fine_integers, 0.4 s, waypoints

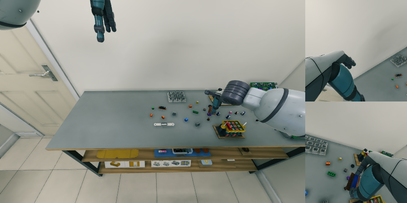R 645 -396 132, 1 -1 -100, 85 -52 1, 25, tips 22 27 153, 23 90 154, 9 55 80. L 655 159 553, 0 0 -100, -100 0 0, 119, tips 21 14 152, 30 -130 154, 6 -130 154. Base. Camera 187 -2 647, 72 -1 -70, -2 -100 0
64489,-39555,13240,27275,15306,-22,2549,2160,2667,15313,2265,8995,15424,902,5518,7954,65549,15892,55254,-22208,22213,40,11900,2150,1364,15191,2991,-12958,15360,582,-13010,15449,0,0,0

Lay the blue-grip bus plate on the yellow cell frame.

57041,-48867,15054,23017,21255,112,1003,2254,3816,15120,2397,7927,15231,903,5521,7944,65519,15903,55282,-22203,22199,53,11900,2150,1364,15191,2991,-12958,15360,582,-13009,15449,-3,2,2
